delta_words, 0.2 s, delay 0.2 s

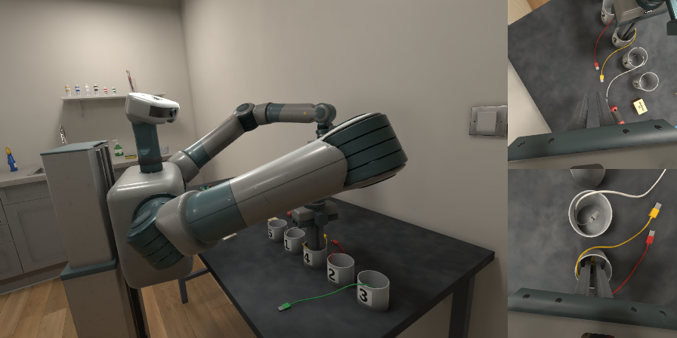R 153 459 722, 0 100 0, 95 0 32, 10. L 258 299 941, 2 99 -13, -98 0 -19, 20. Base. Camera 488, -2 23 97, 100 8 0

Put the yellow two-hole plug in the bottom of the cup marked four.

R right 0 tipaway 0 open 15 L right 0 B500500500
